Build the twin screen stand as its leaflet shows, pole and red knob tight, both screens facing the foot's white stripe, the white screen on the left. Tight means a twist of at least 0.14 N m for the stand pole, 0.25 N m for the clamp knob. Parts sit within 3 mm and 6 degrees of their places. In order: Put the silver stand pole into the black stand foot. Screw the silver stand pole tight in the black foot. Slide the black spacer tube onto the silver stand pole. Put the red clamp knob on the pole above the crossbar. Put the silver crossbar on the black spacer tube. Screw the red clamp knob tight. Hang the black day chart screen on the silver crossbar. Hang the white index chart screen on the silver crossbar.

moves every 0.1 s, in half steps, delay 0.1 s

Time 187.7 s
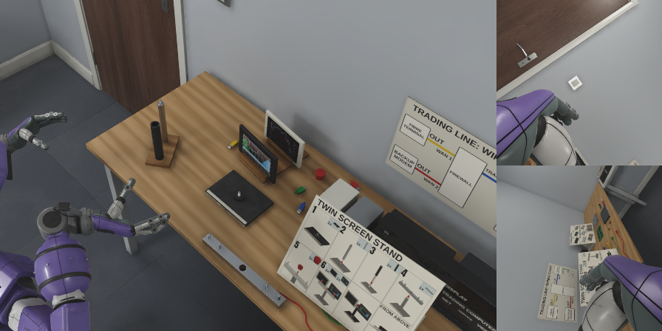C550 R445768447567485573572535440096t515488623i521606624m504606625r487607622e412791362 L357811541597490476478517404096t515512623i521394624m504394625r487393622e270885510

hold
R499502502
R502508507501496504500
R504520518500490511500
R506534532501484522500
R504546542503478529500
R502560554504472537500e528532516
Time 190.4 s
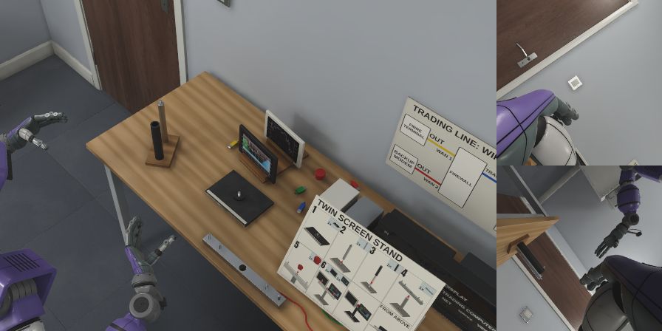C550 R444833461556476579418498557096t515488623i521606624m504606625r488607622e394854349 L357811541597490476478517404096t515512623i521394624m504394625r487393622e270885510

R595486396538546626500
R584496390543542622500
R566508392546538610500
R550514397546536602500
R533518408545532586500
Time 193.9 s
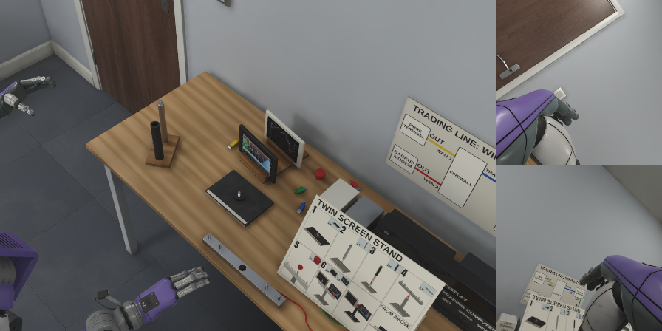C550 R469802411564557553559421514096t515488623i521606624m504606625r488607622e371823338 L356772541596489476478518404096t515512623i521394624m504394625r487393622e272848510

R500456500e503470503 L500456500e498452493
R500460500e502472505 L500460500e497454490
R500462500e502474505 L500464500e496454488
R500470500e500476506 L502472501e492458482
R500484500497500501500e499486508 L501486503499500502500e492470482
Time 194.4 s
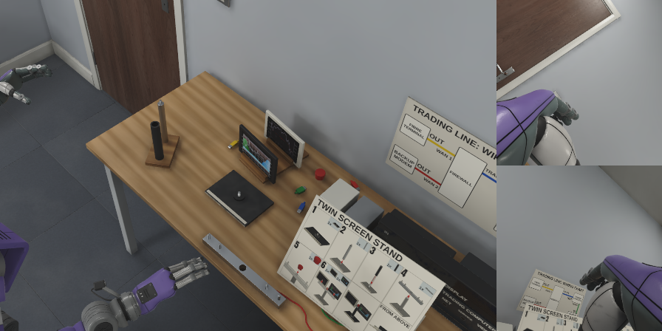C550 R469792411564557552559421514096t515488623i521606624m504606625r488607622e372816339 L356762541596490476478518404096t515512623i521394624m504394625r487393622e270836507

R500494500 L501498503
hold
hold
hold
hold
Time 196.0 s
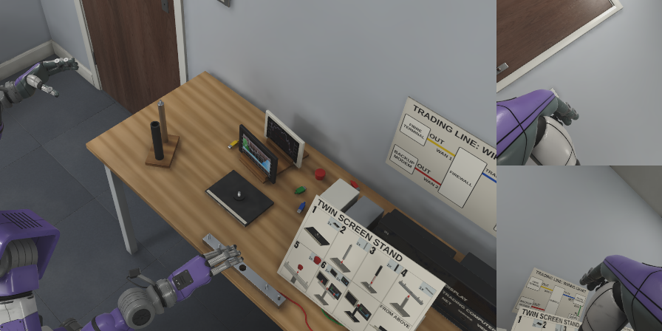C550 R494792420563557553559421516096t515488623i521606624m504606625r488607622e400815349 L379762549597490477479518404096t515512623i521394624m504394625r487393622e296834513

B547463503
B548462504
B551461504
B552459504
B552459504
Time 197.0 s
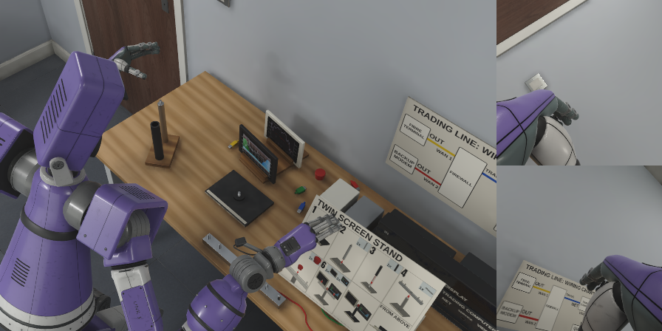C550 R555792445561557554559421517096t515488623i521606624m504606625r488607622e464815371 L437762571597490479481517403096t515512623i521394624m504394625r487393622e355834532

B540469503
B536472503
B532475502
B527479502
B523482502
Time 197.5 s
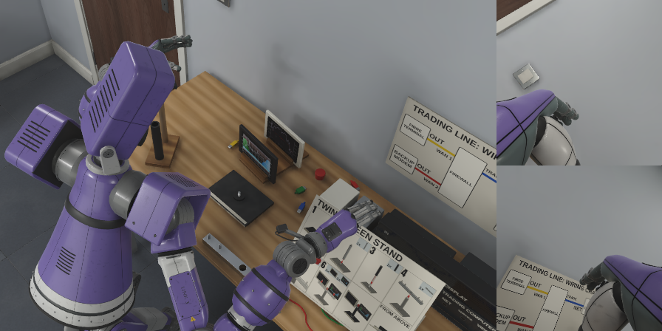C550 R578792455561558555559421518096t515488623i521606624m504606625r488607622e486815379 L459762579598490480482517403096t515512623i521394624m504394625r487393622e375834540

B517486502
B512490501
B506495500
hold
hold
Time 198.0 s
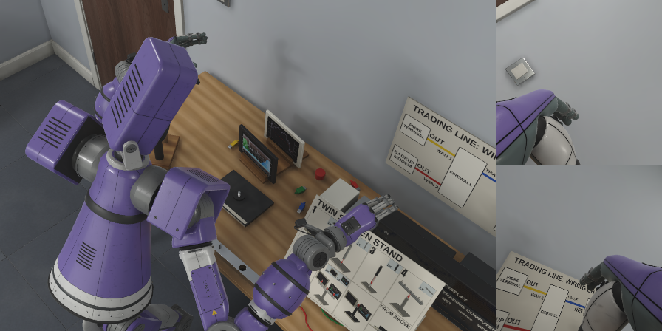C550 R586792458560558555559421518096t515488623i521606624m504606625r488607622e493815381 L467762582598490481483517403096t515512623i521394624m504394625r487393622e382834542

hold
hold
hold
hold
Li501500500r500511501
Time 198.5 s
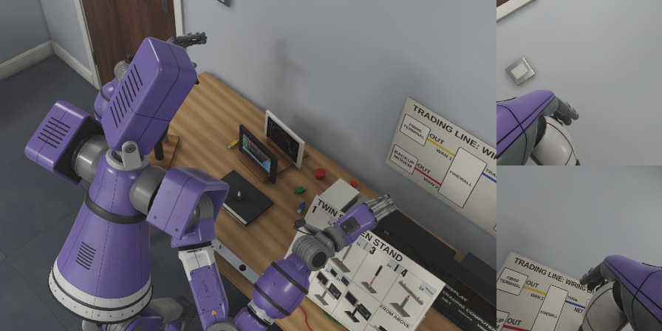C550 R586792458560557555558421518096t515488623i521606624m504606625r488607622e492815381 L466762582598490481483517403096t515512623i521394624m504394625r487393622e382834542

Li502500500m501500500r500542494
Li502500500m502500500r502563467
Lr503551448
Lr503523456
hold
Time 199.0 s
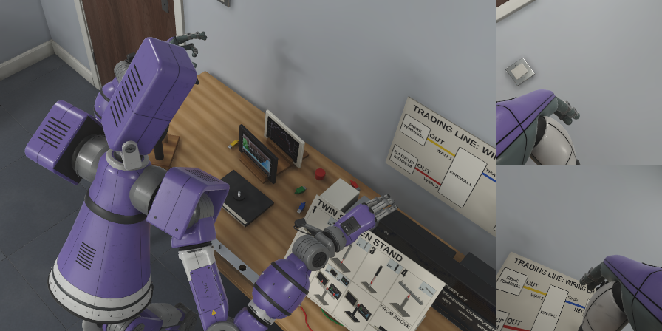C550 R586792458560557555558421518096t515488623i521606624m504606625r488607622e493815381 L466762582598490481483517403096t515512623i523394624m506394625r490460581e382834542

Lr500500492
Lr500499496
E507511
E522536
E542567
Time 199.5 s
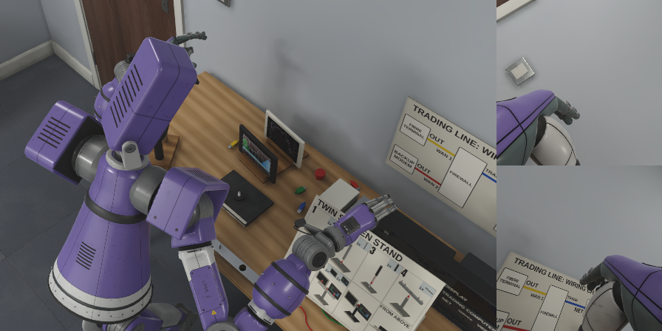C550 R586792458560557555558421518096t515488623i521606624m504606625r488607622e493815381 L466762582598490481483517403096t515512623i523394624m506394625r490460566e382834542

E556590
E558593
E545571
hold
hold
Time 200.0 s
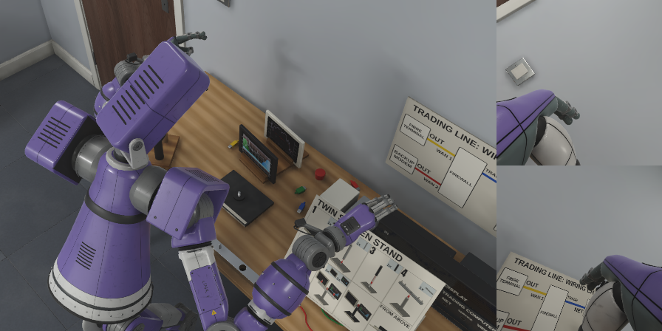C550 R586792458560557555558421518096t515488623i521606624m504606625r488607622e493815381 L466762582598490481483517403096t515512623i523394624m506394625r490459566e382834542

hold
hold
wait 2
Li501502501
L497504500500500503500t500494501i500509501m500506500
L495508503502500507500t500489501i500514501m500512500
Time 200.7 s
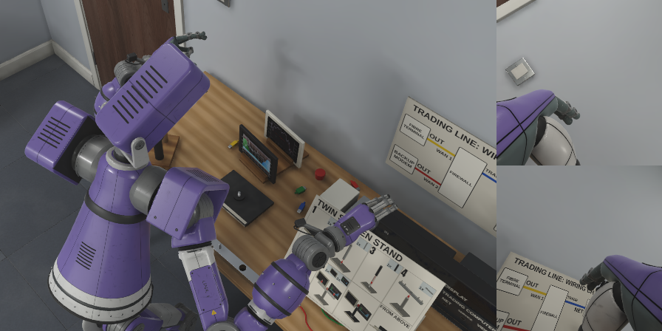C550 R586792458560557555558421518096t515488623i521606624m504606625r488607622e493815381 L466762582598491481483517403096t515511623i524398625m506395625r490459566e381834542

L489514504504502514500t500489501i500512500m500512500
L485520506506502521500t500488500i500510500m500512500
L478526508509504528500t500487500i500511500m500512500
L474532510510504532500t500488500i500511500m500512500
L473536511511504534500t500493500i500504500
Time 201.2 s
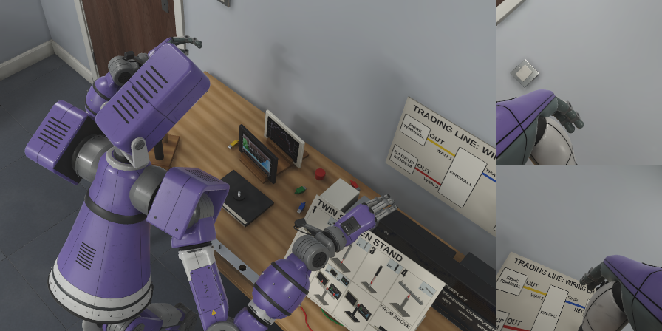C550 R586792458560557555558421518096t515488623i521606624m504606625r488607622e493815381 L462769584597511479477520405059t515491624i523418626m506416625r490459566e370829546

L473538511511504537500t500491500i500503500r500500499
L473538511511504537500t500499500i500502500
L474540510512504539500t500497500i500503500m501504500
L474538510512504539500t500491499i500506499m500507499
L474538510511506537500t500499500i500501500m500502500r500500501
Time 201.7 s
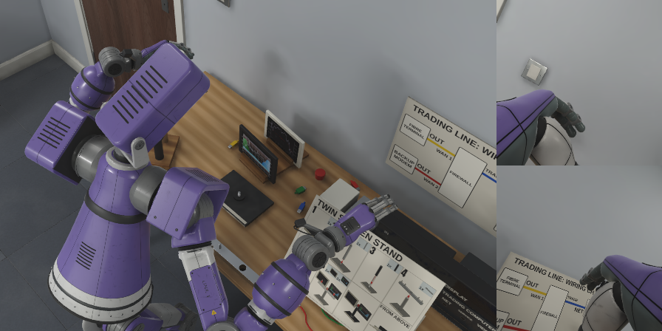C550 R586792458560557555558421518096t515488623i521606624m504606625r488607622e493815381 L455780586587544479467521408045t515483624i523423625m506423625r490459565e357818550

L474538513511504537500t500494499i500503499m500503499r499500500
L474540513511504537500t500503500i500498500m500498500
L474538510512504539500
L475540508511504540500
L477540509511504537500
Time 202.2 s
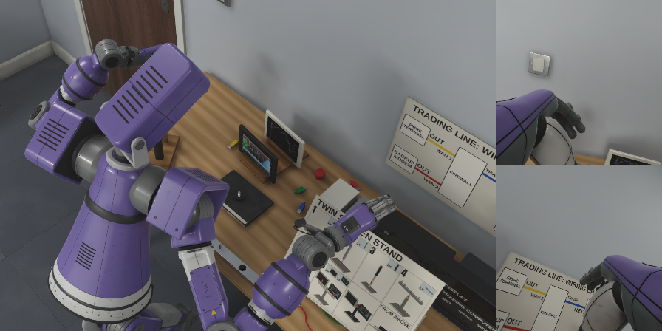C550 R586792458560557555558421518096t515488623i521606624m504606625r488607622e493815381 L447791589567572482457518412045t515483624i523423625m506423625r489459566e350808552

L477540509511504537500
L477540509511504537500
L477540509511504537500
L477542509511504537500
L477542509511504537500
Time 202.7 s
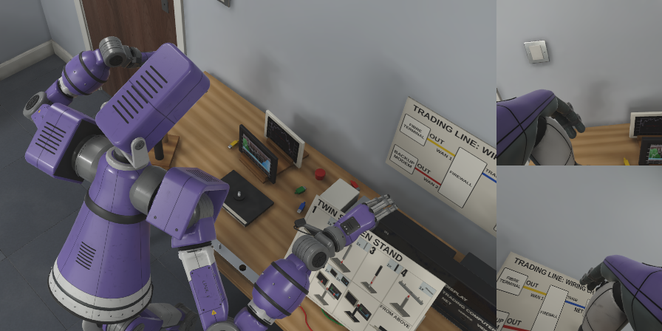C550 R586792458560557555558421518096t515488623i521606624m504606625r488607622e493815381 L440802592540591488449511415045t515483624i523423625m506422625r489459566e349802555

L477542509512504539500
L477540509511504537500
L478542508511504534500
L482542506509504530500
L486540504508504525500
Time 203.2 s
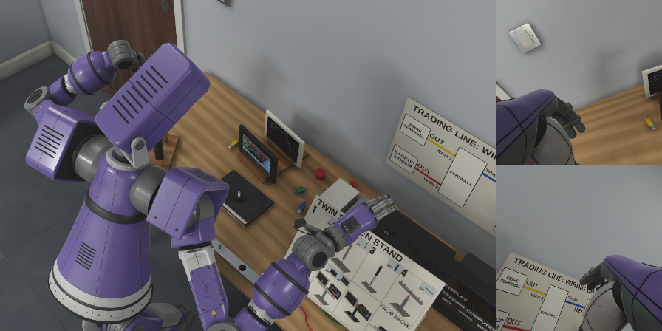C550 R586792458560557555558421518096t515488623i521606624m504606625r488607622e493815381 L433814595510599497444503417045t515483624i523423625m506422625r489459566e350800557

L489532504505502519500
L493522502503502513500
L497514500
L500508500
hold
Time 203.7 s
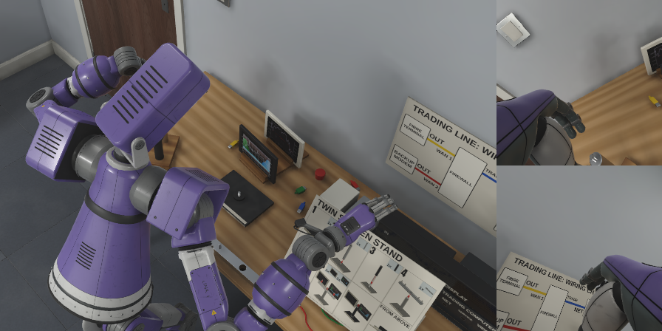C550 R586792458560557555558421518096t515488623i521606624m504606625r488607622e493815381 L432819595500600500442500418045t515483624i523423625m506422625r489459566e351801557

hold
hold
L500510500
L500520500t500497500i500502500m500502500
L498536499t500496500i500504500m500504500
L498546499i500504500
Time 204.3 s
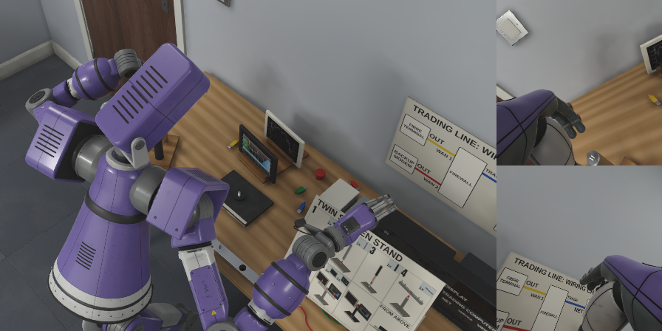C550 R586792458560557555558421518096t515488623i521606624m504606625r488607622e493815381 L432823596500600500442500418041t515481624i523425625m506424625r489459566e350802556

L498552499t500496500i500501500m500501500r501500500
L500548500t500499500i500501500m500501500
L502536501t500495500i500506500m500506500
L502522501t500490500i500511500m500511500
L500510500t500490500i500511500m500511500
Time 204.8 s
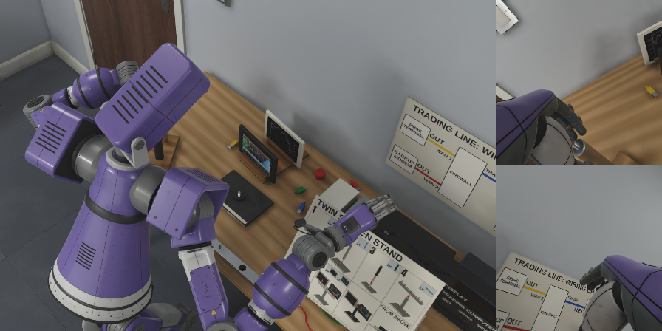C550 R586792458560557555558421518096t515488623i521606624m504606625r488607622e493815381 L432833596500600500442500418028t515475624i523432625m506432625r490459566e348805553

Lt500491500m500510500
Lt500496499i500502499m500502499
Lt501490497i499504499m500503498r500500497
Lt501483494i499507498m500506497
Lt501485495i499507498m500507497
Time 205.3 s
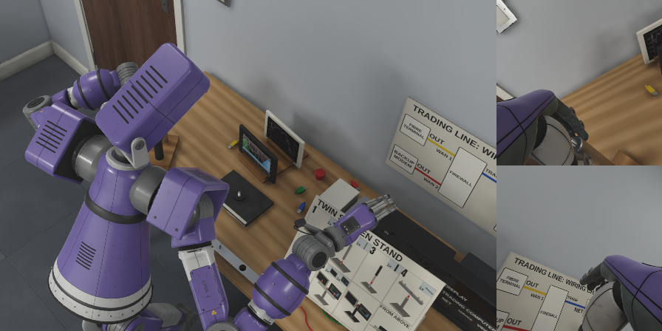C550 R586792458560557555558421518096t515488623i521606624m504606625r488607622e493815381 L431834596500600500442500418015t516467624i523438625m506437625r490459563e348805553

Lt501485495i499509497m500509497r500500497
hold
L500498500r500500497
L500490500r500500497
L500480500
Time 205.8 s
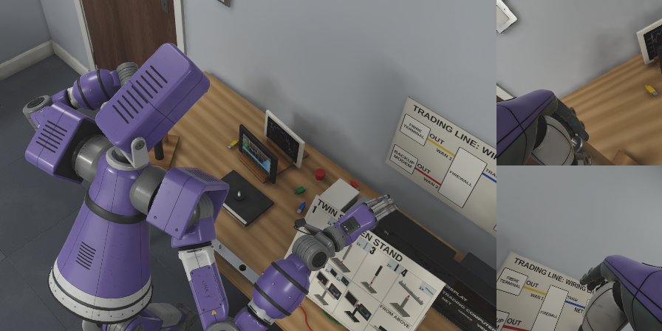C550 R586792458560557555558421518096t515488623i521606624m504606625r488607622e493815381 L431833596500600500442500418014t516467624i524439625m507438625r490459559e348805553

L500462500r500499497
L500448500
L500446500
L500456500r499499499
L500474500
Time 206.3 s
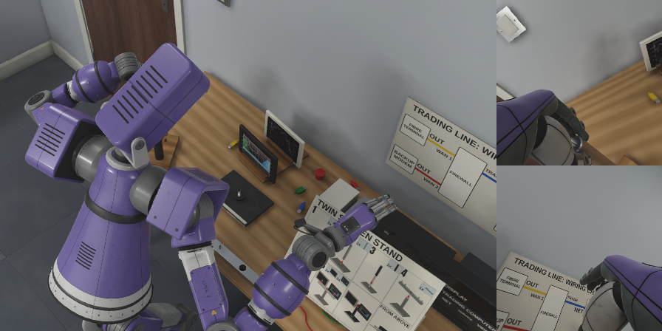C550 R586792458560557555558421518096t515488623i521606624m504606625r488607622e493815381 L431823596500600500442500418014t516467624i524439625m507438625r490458556e350802556

hold
hold
hold
L508498494
L517498485500502500500
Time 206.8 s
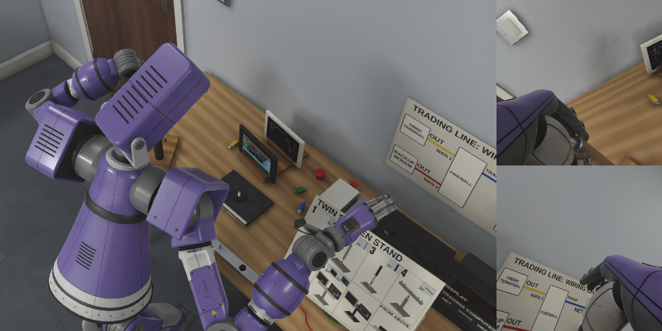C550 R586792458560557555558421518096t515488623i521606624m504606625r488607622e493815381 L432821595500600500442500418014t516467624i524439625m507438625r489457556e351802556

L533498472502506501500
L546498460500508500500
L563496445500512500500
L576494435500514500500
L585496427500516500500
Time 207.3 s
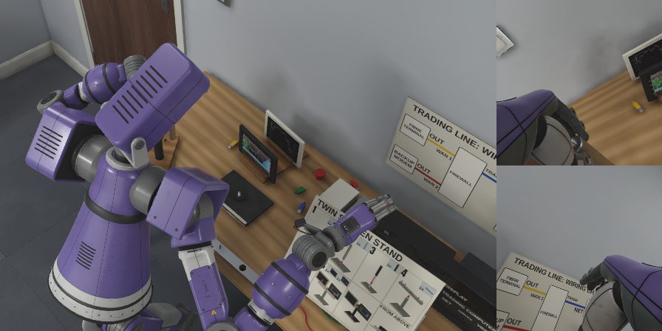C550 R586792458561557555558421518096t515488623i521606624m504606625r488607622e493815381 L444821584500600500436500423014t516467624i524439625m507438625r489457556e362806560

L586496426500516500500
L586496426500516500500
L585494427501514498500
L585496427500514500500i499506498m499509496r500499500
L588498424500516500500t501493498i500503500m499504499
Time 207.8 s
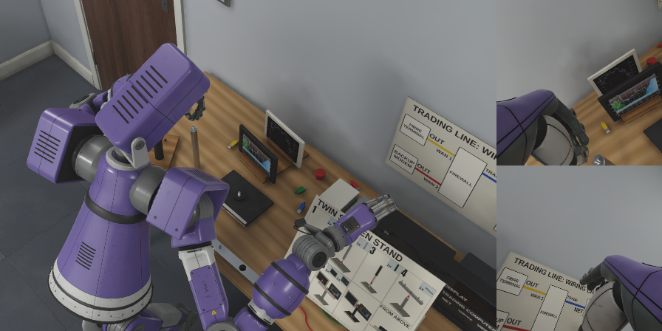C550 R586792458561557555558421518096t515488623i521606624m504606625r488607622e493815381 L466820565500600501426500432000t516455620i523445623m506445622r489457556e385811562

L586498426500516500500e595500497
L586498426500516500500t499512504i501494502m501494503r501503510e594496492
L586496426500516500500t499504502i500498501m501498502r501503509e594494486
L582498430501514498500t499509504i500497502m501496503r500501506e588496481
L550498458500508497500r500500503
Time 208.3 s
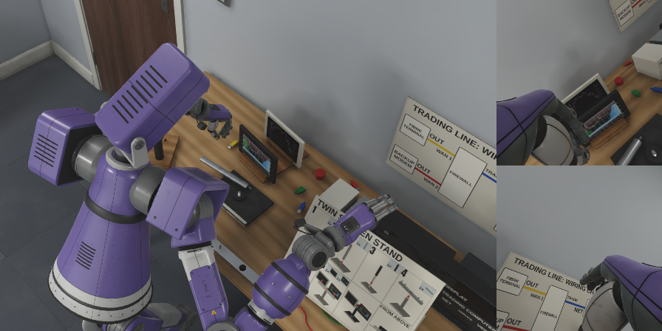C550 R586792458561557555558421518096t515488623i521606624m504606625r488607622e492815381 L488819546500600501418500443004t515462623i523442625m506443625r490459564e410810559

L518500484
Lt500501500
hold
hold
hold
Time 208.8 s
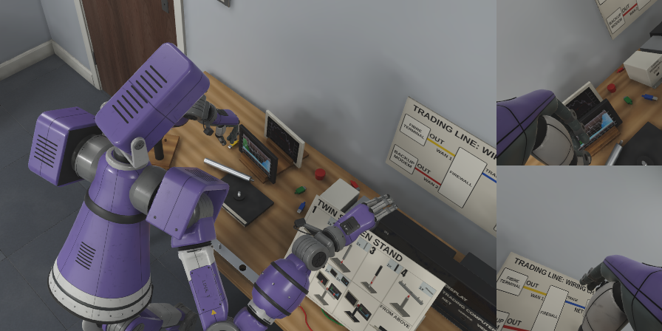C550 R586792458560557555558421518096t515488623i521606624m504606625r488607622e493815381 L490819544501600501417501444008t515465624i523441626m507441626r490460566e412810559

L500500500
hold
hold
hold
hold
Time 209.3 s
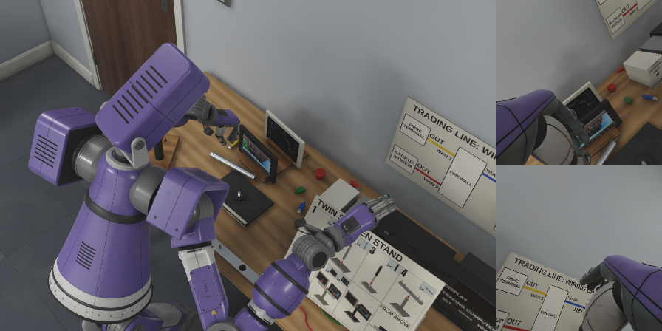C550 R586792458560557555558421518096t515488623i521606624m504606625r488607622e493815381 L490819544501600501417501444008t515465624i523441626m507441626r490460566e412810559

hold
L500506503500498500500t500505500i500495500m500495500
L501516508500496500500t500510500i500490500m500490500
L502530517502492501500t500515500i500485500m500485500
L503542528502488501500t500512500i500488500m500488500
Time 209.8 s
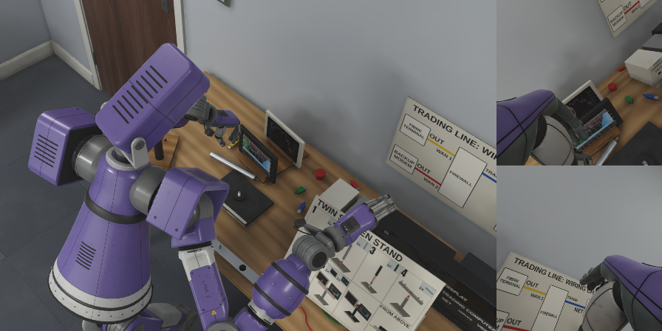C550 R586792458560557555558421518096t515488623i521606624m504606625r488607622e493815381 L490822545500600501419501442027t515474624i523432626m507432626r490460566e411812558

L504560537500484500500
L503572544500482500500t500503500
L505582548500480503500
L505586553502478501500
L507588552502478501500
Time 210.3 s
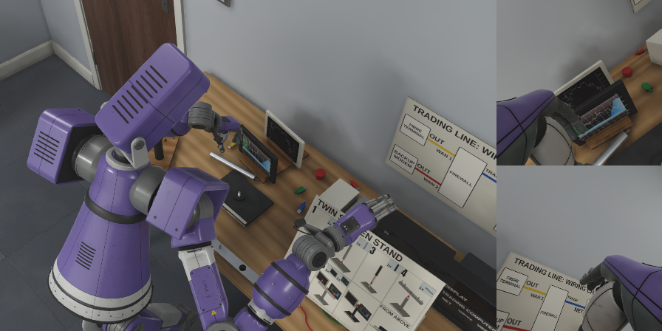C550 R586792458560557555558421518096t515488623i521606624m504606625r488607622e493815381 L492841556499600501429500429041t515481624i523425626m507425626r490460566e406818555

L505584551502478501500e492520488
L505582548502480501500e497516487
L504576542503482500500e499516486
L503560531503486500500
L501548521500490500500
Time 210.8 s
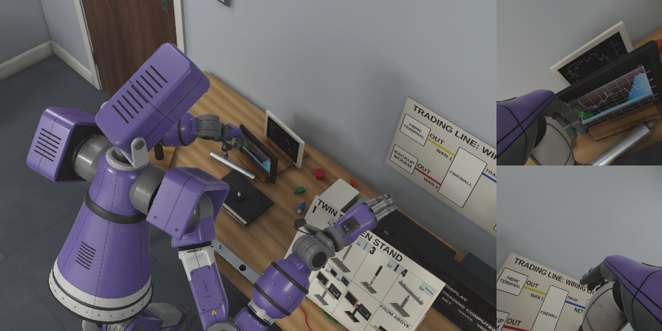C550 R586792458560557555558421518096t515488623i521606624m504606625r488607622e493815381 L493860568497600502442500419041t515482624i523425626m507425626r490460566e405823552

L503530513500494500500
L502516504
L502508501
hold
hold
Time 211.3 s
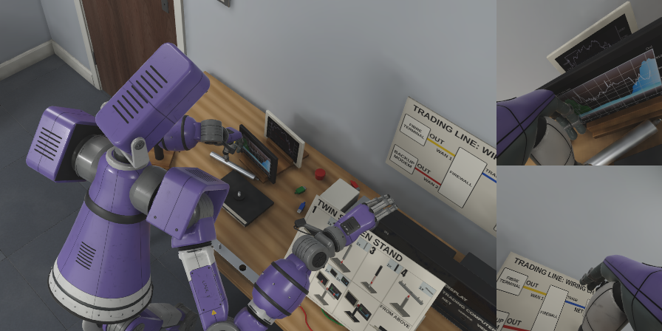C550 R586792458560557555558421518096t515488623i521606624m504606625r488607622e493815381 L493865569497600502444500417041t515482624i523425626m507425626r490460566e405824550

hold
L500508500
L499518502t500499500i500502500m500501500
L499536502t500494499i500504499m500503499r500500499
L499546502t500498500i500502500m500502500r499500500
L498552499
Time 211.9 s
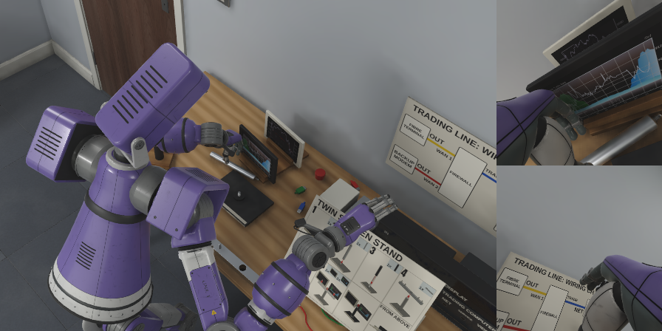C550 R586792458560557555558421518096t515488623i521606624m504606625r488607622e492815381 L493871570497600502444500417035t515478624i523428625m507427625r490460566e405826549

L497546500t500499500i500502500m500502500r500500501
L499536502t500493500i500508500m500508500
L500524500t500489500i500513500m500512500
L500510500t500489500i500511500m500511500
Lt500497500m500506499
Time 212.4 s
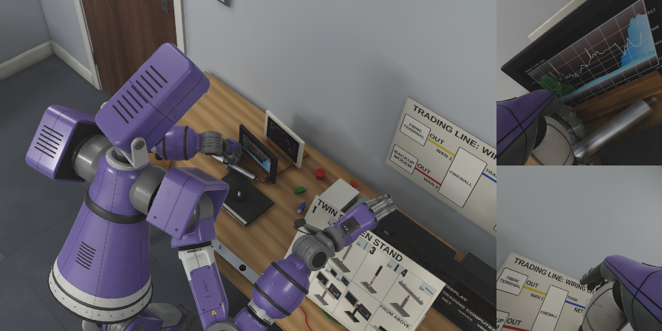C550 R586792458560557555558421518096t515488623i521606624m504606625r488607622e492815381 L493879570497600502444500417018t515471625i524438626m507437626r490460566e404828546

Lt501497499i500503499m500502499r500500499
Lt501486496i499508497m499506497r500500497
Lt502477492i498511496m499509496
Lt502475491i498513495m499511495r500500497
Lt503474491i498514495m499512495r500500497
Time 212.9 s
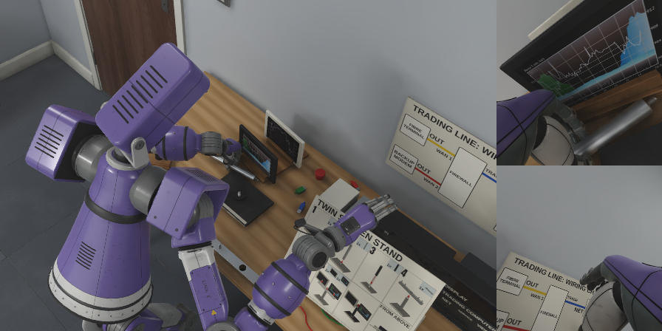C550 R586792458560557555558421518096t515488623i521606624m504606625r488607622e492815381 L493879570497600502444500417016t515470624i524439626m506438625r490460563e404829546

Lt503475491r500500497
L500498500r500500497
L500490500r500500497
L500480500e498490512
L500460500t502476491m500511495r500499497
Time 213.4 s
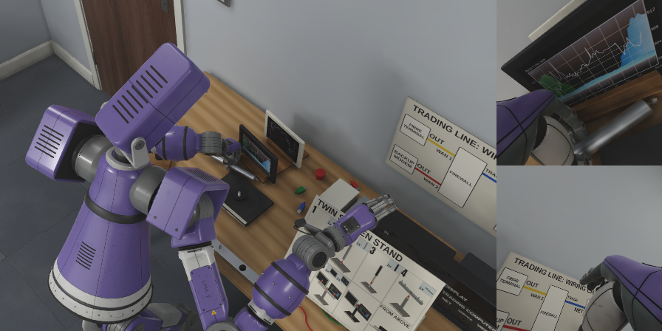C550 R586792458560557555558421518096t515488623i521606624m504606625r488607622e493815381 L493877570497600502444500417016t515470624i524439626m506439625r490460559e404828547

L500448500
L502444501t502477492i498513496
L502456501t502478492r500499499
L500474500m499510496
Lt502479493r500498499
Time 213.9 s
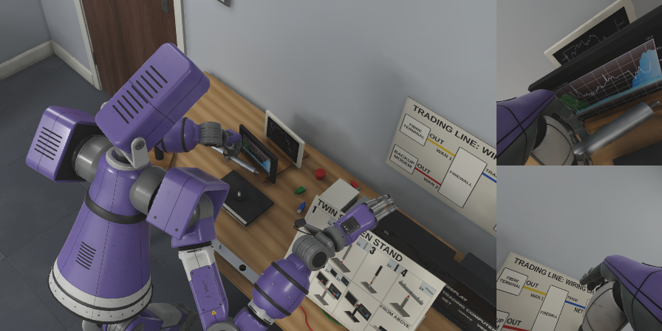C550 R586792458560557555558421518096t515488623i521606624m504606625r488607622e493815381 L493867570497600502444500417016t515470624i525439626m506439625r490458556e404825550

Li497512496
Lt503480493i497511496m500509496
L501498498
L501494496498500496500t502481494
L502490494495500493500t502480493
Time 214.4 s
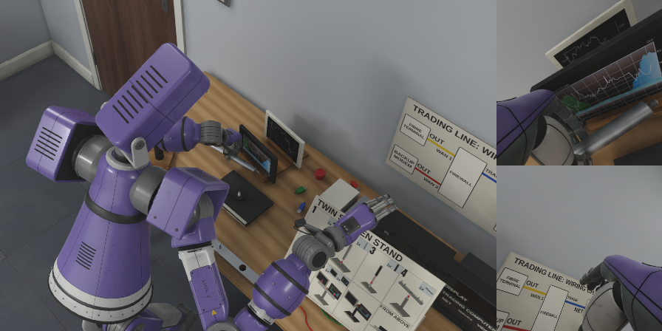C550 R586792458560557555558421518096t515488623i521606624m504606625r488607622e493815381 L493866569498600502444500417016t515470624i523439626m507439625r490456555e404825550

L500486490490502490500
L500480484489502486500
L502474478484502479500t502478492i498512495
L504466473479502475500
L503464471476502473500e467504502
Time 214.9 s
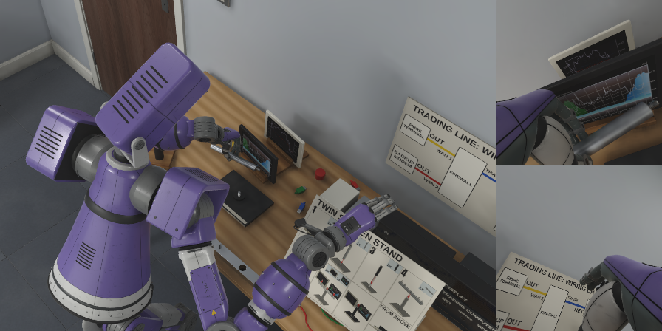C550 R586792458560557555558421518096t515488623i521606624m504606625r488607622e493815381 L494861564512599489443498418016t515470624i523439626m507439625r490456555e399827550

L503462471476502473500t503477492i499513496m499510496
L504462470476502470500t503476491i498514495m499511495
L505462468476502470500t503475491
L504464470476504470500t503476491
L504462470474504471500
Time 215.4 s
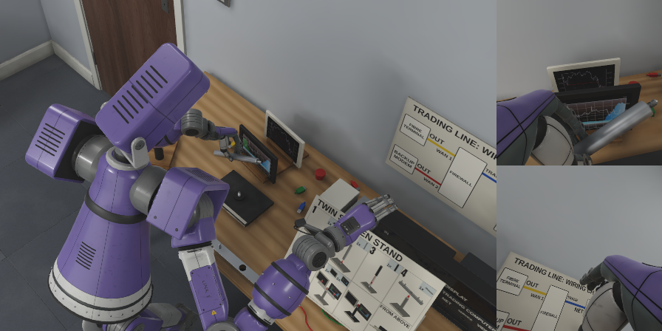C550 R586792458560557555558421518096t515488623i521606624m504606625r488607622e493815381 L496851556535588468440495420016t515470624i523439626m507439625r490456555e391829548

L504464467474502471500m499511496
L505464468476502470500
L505464468476502470500
L505464468476504470500t503477492i499514495
L505466468477504471500
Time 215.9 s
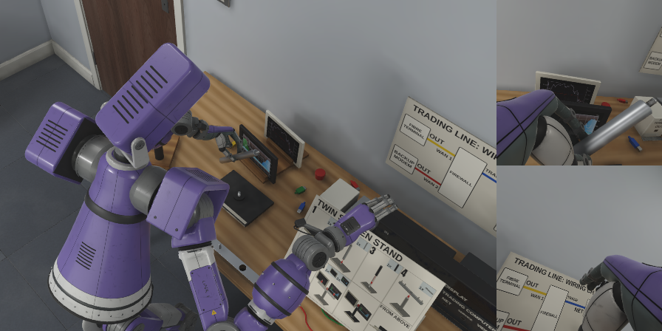C550 R586792458560557555558421518096t515488623i521606624m504606625r488607622e493815381 L498841547554567450437493423016t515470624i523439626m506439626r490456555e385833544

L505466468476502470500
L505468468474502471500t503478493i498513496m500510496
L505472468474502471500t503479493e484514479
L506482471477504471500i498512496
L503496477476504470500t503480493m499509496
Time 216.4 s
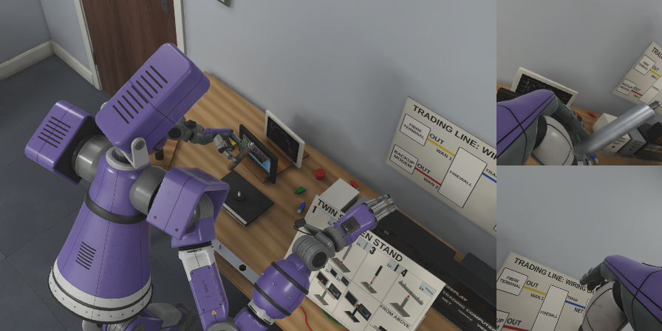C550 R586792458560557555558421518096t515488623i521606624m504606625r488607622e493815381 L499832538566539436433493426016t514470624i524440626m507439626r490456555e380837538

L503516484476504470500t503481494i498511496
L502532488476502473500
L501544493479502475500
L501548498482500478500
L500548503485500483500
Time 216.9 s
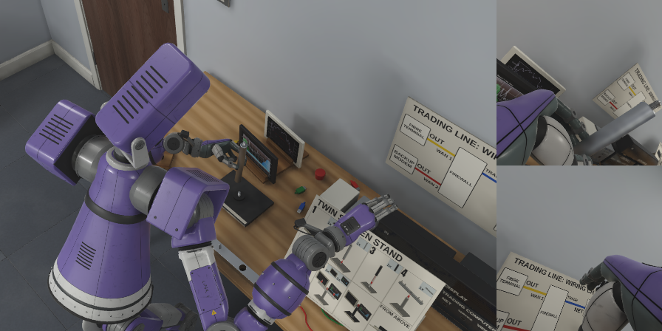C550 R586792458560557555558421518096t515488623i521606624m504606625r488607622e493815381 L500839535570510430430495429016t514470624i524440626m506439625r490456555e377840533

L500538500489500488500
L500524497494500492500
L500516497t504480493
hold
hold
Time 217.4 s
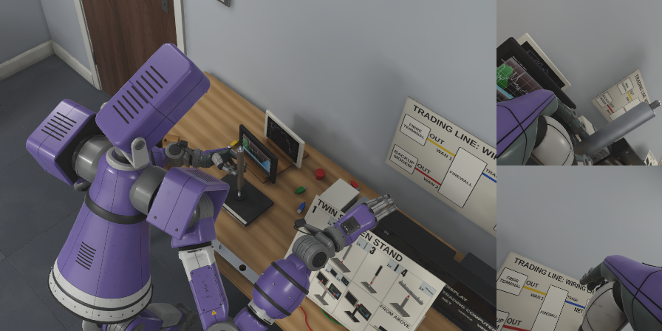C550 R586792458560557555558421518096t515488623i521606624m504606625r488607622e493815381 L500845535571502430430495429016t514470624i524440626m506439625r490456555e379844526

L500500500t504478493i497511496
hold
Lt505477492i497512495m499510495
L500502500m500510496
L499508502
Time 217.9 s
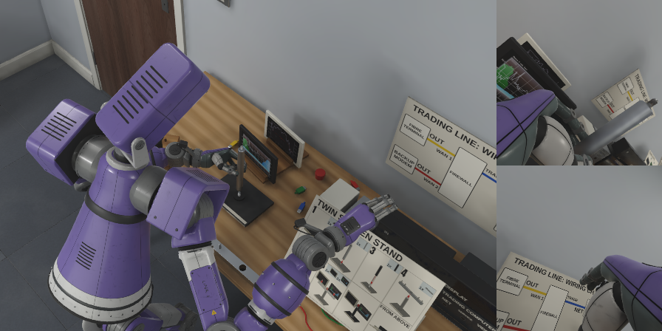C550 R586792458560557555558421518096t515488623i521606624m504606625r488607622e493815381 L500846535571502430430495429016t515470624i523439626m506439625r490456555e379844525

L499514502t504475491i499514495m500510496
L499516502
L499518502
L497520503
L499516502t503476491
